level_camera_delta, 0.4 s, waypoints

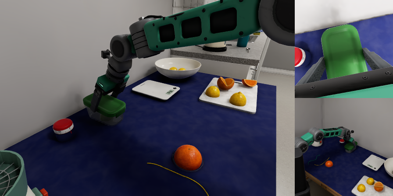R -175 311 552, -44 85 29, 55 0 84, 97. Camera 388, -1 47 88, 100 2 0

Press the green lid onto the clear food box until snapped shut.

R497514501494500490490
